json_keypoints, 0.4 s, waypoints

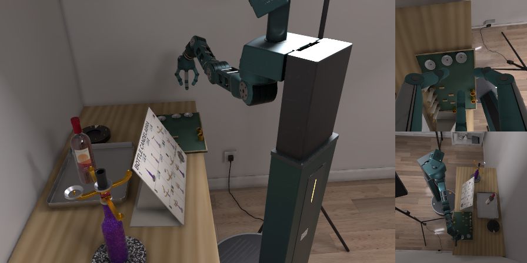R 693 -236 202, 2 -1 -100, -97 -26 -2, 55, tips 0 -36 152, 31 18 153, -31 18 152. Base. Camera -511 856 901, 61 -59 -52, -70 -71 -2
{"arm": {"points": [690.3, -234.1, 321.6, 729.2, -225.9, 202.3, 656.5, -245.2, 201.0], "thumb": [0.0, -36.0, 152.1], "index": [30.9, 17.8, 152.5], "middle": [-31.3, 18.1, 152.0]}, "base": [0.0, 0.0, 0.000]}

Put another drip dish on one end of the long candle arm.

{"arm": {"points": [690.2, -234.0, 219.3, 729.1, -225.8, 100.0, 656.3, -245.2, 98.7], "thumb": [0.0, -35.7, 152.1], "index": [30.6, 17.9, 152.5], "middle": [-31.3, 17.7, 152.0]}}
